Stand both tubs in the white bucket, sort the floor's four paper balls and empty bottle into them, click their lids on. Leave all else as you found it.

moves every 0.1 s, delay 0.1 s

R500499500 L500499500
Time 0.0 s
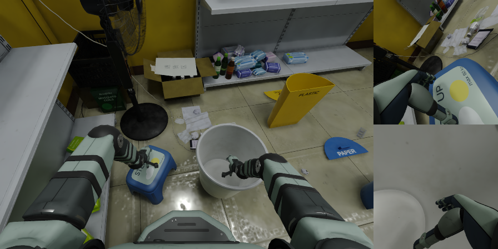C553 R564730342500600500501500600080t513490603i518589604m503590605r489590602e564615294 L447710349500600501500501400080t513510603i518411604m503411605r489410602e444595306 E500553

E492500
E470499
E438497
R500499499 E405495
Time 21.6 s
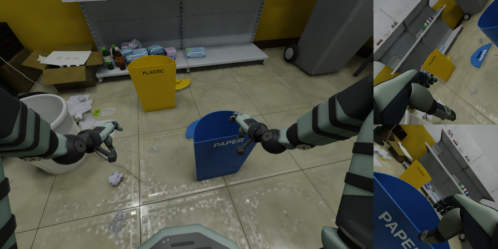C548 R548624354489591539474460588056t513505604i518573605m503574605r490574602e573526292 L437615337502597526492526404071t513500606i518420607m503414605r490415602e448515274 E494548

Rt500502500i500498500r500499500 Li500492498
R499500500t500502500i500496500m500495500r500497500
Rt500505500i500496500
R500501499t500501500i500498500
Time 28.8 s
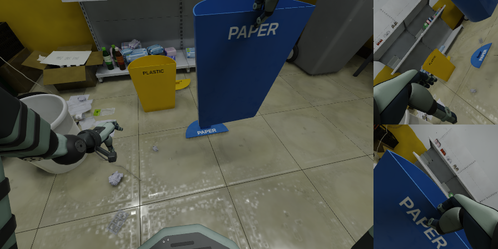C548 R544532367489594534474465590000t513529604i518540605m504540602r489540602e549503260 L437615337502597526492526404077t513506605i518417606m503415605r490415602e448515274 E494548

B524493500
Rr502493496 B534490499
B543488499
B550486499
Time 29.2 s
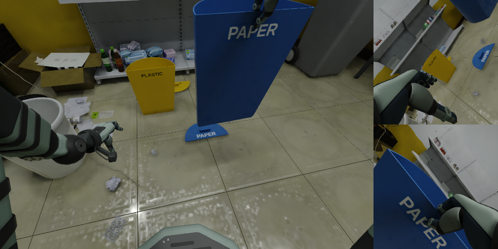C547 R544532367489594534474465590000t513529604i518540605m505540602r488539602e549503261 L437615337502597526492526404077t513506605i518417606m503415605r490415602e448515275 E494548

B556484499
B561483498
B563482498
B564482499
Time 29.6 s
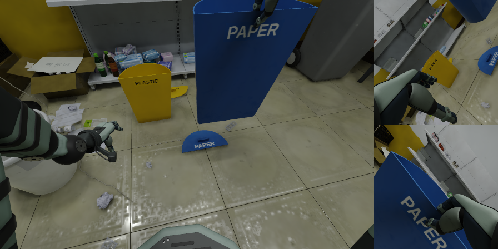C548 R544532367489594533474465590000t513529604i518540605m505540602r488538601e549503260 L437615337502597526492526404077t513506605i518417606m503415605r490415602e448515274 E494548

B564482499
B561483499
B557484499
B551485499
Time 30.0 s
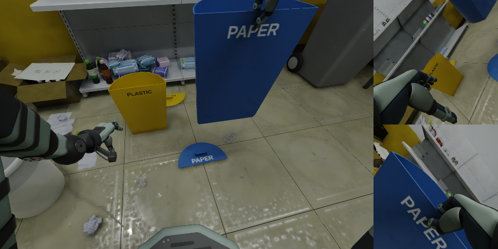C548 R544532367489594534474465590000t513529604i518540605m505540602r488538601e549503259 L437615337502597526492526404077t513506605i518417606m503415605r490415602e448515273 E494548

B545487499
B536490499
B526493499
Rt505536480r503494497 B516495499
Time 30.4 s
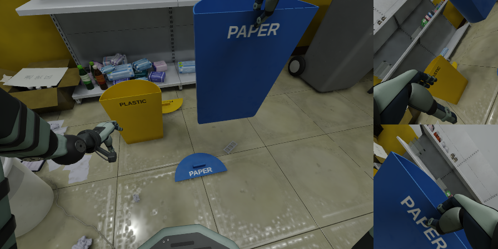C548 R544532367489594533474465590000t513529604i518540605m505540602r488538601e549503259 L437615336502597526492526404077t513506605i518417606m503415605r490415602e448515273 E494548

B507498500
hold
hold
hold
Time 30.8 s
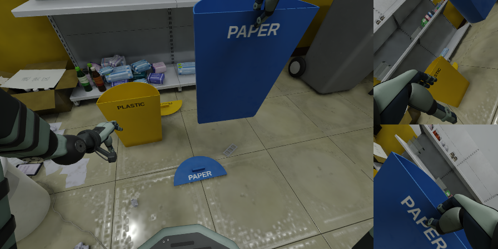C548 R544532367489593534474465590000t513529604i518540605m505540602r489538602e549503259 L437615336502597526492526404077t513506605i518417606m503415605r490415602e448515273 E494548

hold
hold
hold
L499516495499499500500
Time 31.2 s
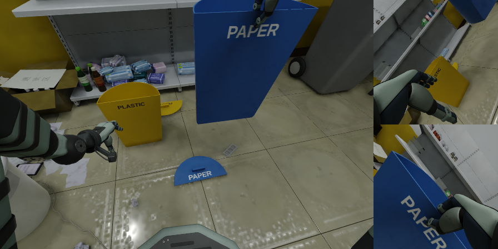C548 R544532367489594534474465590000t513529604i518540605m505540602r489538602e549503260 L437615337502597526492526404077t513506605i518417606m503415605r490415602e448515274 E494548

L498533491497499500500
L496545489496499500500
L496550488496498500500
L496553487496498500500
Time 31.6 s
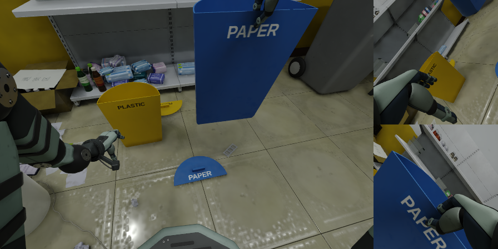C548 R544532367489594534474465590000t513529604i518540605m505540602r489538602e549503260 L436627334502598522493522403077t513506605i518417606m503415605r490415602e444522282 E494548

L496554486495498500500
L496553486495498500500
Rt504536480m499494496r502493496 L497552487495498501500e495547523
L496553487495498500500e497549520
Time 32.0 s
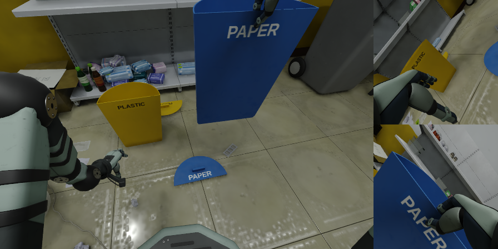C548 R544532367489594534474465590000t513529604i518540605m505540602r489538602e549503260 L434651328501599515496515401077t513506605i518417606m503415605r490415602e439540294 E494548

R500498499 L496553487496498500500e496550516
Rm502497498 L496554486496498500500e495551512
L497553486495498500500e495550508
L496553487495498501500e493548504
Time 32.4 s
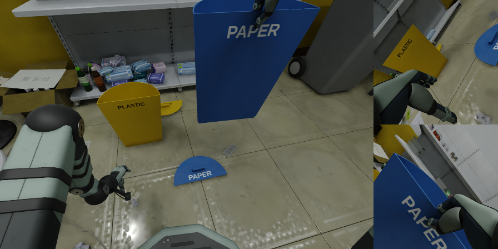C548 R544532367489594534474465590000t513529604i518540605m503539602r489537601e549503260 L433674322501600508499508400077t513506605i518417606m503415605r490415602e437561301 E494548

Rm500494496 L496553488496498501500
L497551490497498500500
L498546493498499500500
L499541495
